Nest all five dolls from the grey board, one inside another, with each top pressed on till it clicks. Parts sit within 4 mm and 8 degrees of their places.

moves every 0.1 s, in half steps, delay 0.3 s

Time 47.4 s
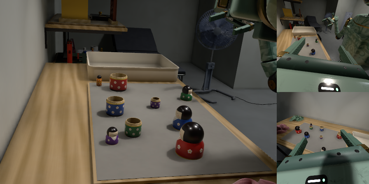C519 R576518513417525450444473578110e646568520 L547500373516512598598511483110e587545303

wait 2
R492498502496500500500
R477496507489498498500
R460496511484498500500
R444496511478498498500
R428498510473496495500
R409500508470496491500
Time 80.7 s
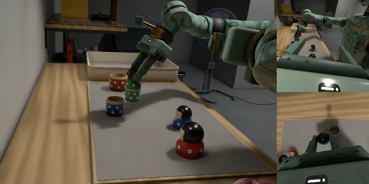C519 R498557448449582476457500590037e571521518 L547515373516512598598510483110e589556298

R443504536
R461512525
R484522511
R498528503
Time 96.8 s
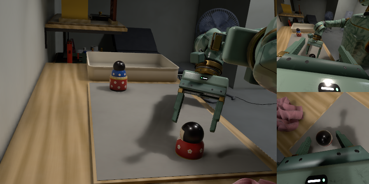C519 R537572403477581446408500540082e566533503 L547515373516512598598510483110e589556298

R500508500
hold
hold
R502498501500500500460
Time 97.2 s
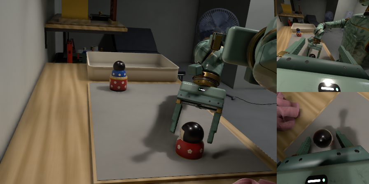C519 R537579403477581446408500540082e567538503 L547515373516512598598510483110e589556298

R502500501500500500460
R500500500500500500460
R500500500500500500490
R500500500500500500490
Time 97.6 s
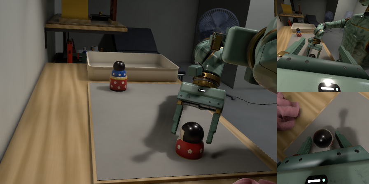C519 R537579403477581446408500540061e567538503 L547515373516512598598510483110e589556298

R500500500500500500490
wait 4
R497480512500504500500
R491460527500510500500
R483454555500518500500
R472456581499524502500
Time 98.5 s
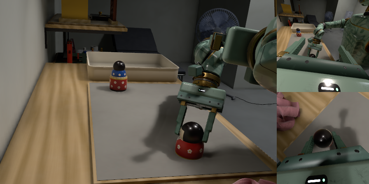C519 R537579403477581446408500540057e567538503 L547515373516512598598510483110e589556298

R468462595499528502500
R467464597500528500500
R467466597500528500500
R466466599500530500500
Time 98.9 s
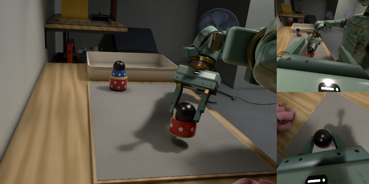C519 R532569417469581450415500553057e569533511 L547515373516512598598510483110e589556298

R467470600500530500500
R466470599500528500500
R466470599500528500500
R467470600500530500500
